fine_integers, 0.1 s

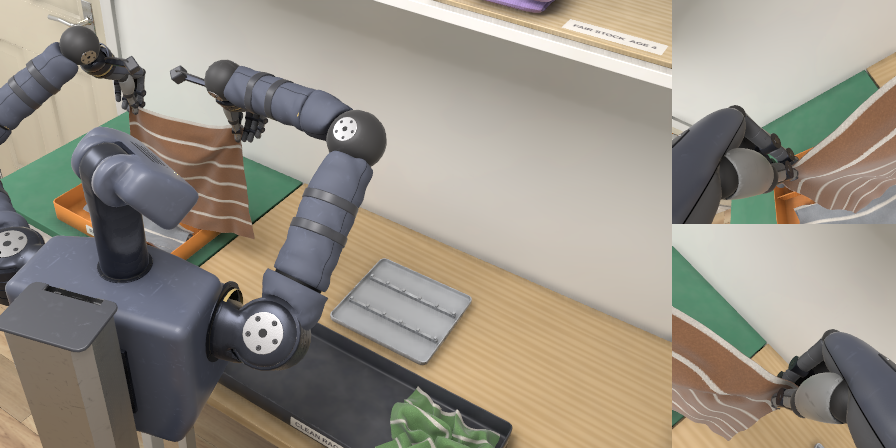R 559 39 354, 5 7 -100, 100 1 5, 0, tips 14 45 125, 20 55 127, 3 50 126, -12 47 122, -28 49 110. L 575 287 355, 5 -1 -100, -99 12 -5, 0, tips 17 -47 124, 23 -55 127, 3 -45 124, -12 -47 122, -28 -49 109. Camera -655 -512 1183, 75 20 -62, 30 -95 5
55885,3882,35391,-21945,-22240,-1385,0,1368,4483,12494,2027,5467,12661,274,4966,12599,-1216,4735,12198,-2804,4909,10955,57479,28650,35498,-20616,23247,-574,0,1717,-4733,12449,2301,-5525,12709,283,-4509,12413,-1242,-4674,12188,-2810,-4940,10948

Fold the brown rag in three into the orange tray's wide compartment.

55197,9432,35417,-20776,-23283,-1383,0,1957,8072,10694,1948,3307,11711,486,3894,12019,-1215,4777,12194,-2786,4991,10872,54304,34236,35532,-21757,22155,-541,12,1968,-8015,10711,1905,-3061,11635,467,-3881,12040,-1243,-4679,12192,-2801,-4936,10948
